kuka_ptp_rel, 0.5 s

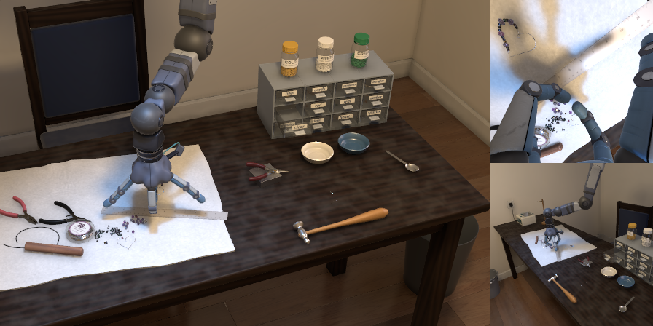R joints -48 11 74 -4 -85 -21, 237 270 46, -1 0 -100, 29 96 0, 10, tips 0 -13 132, 114 0 129, 0 13 133, -112 0 132. Torso joints 583. Base. Camera 555 1630 1202, -30 -74 -60, -93 36 2

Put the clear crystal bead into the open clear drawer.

PTP_REL {A1 1.95, A2 3.47, A3 -7.34, A4 -0.23, A5 3.87, A6 -1.72}
GRIP(9.9)
